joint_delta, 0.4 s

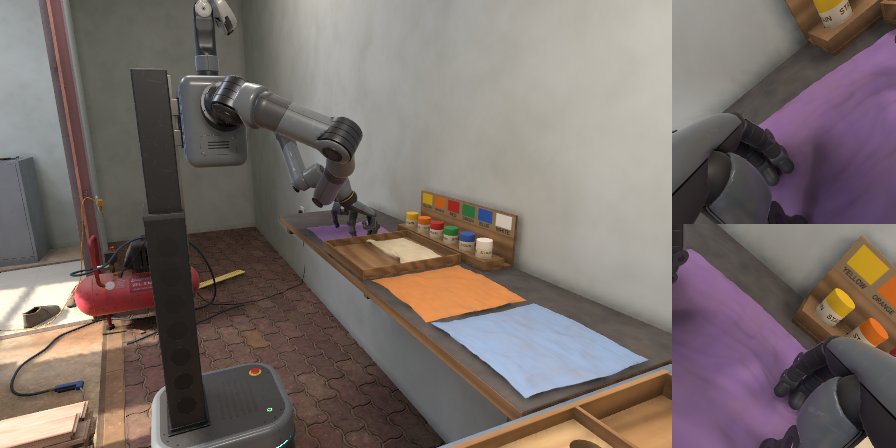R joints 57 50 -98 110 14 -62 104, 516 -80 817, -1 -1 -100, 100 -1 -1, 39, tips 17 20 123, 26 77 125, 6 75 124, -13 40 66. L joints 76 51 -120 109 15 -51 121, 526 103 817, 0 -1 -100, -100 1 0, 40, tips 17 -19 124, 26 -76 125, 6 -75 124, -13 -40 67. Torso joints 710. Base. Camera -104 -1340 1218, 37 90 -25, 92 -39 -1

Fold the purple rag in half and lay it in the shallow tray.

R500499499499504501498490t500505500i500495500m500494500r500500500 L500499499499504502498486t500494500i499511500m500505501r500500500 B500500500
